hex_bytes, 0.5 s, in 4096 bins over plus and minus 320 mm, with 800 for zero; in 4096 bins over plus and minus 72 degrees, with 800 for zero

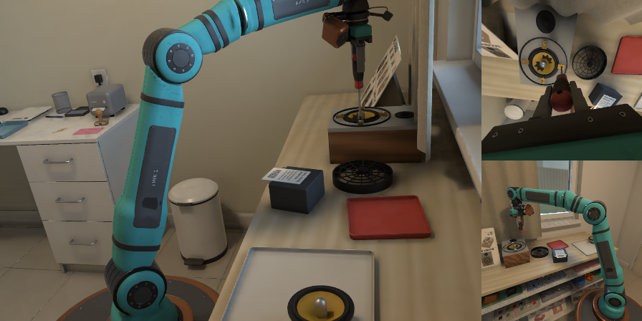R 297 343 1377, 0 100 0, 11 0 -99, 31. Camera 641, -5 39 92, 99 13 0

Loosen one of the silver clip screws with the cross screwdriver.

8637EA7CE800800800CD6
